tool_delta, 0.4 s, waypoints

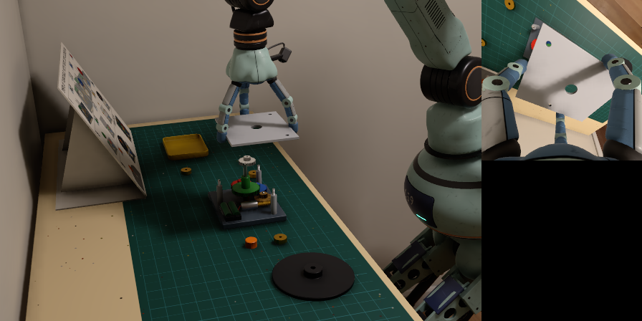R 10 419 1145, 1 100 1, 24 1 -97, 128, tips 0 -65 149, 67 35 148, -67 35 148. Base. Camera 621, -1 40 92, 100 3 0

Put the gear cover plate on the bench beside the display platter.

R516590528500500500485t500508501i472494504m527493504 B500500500
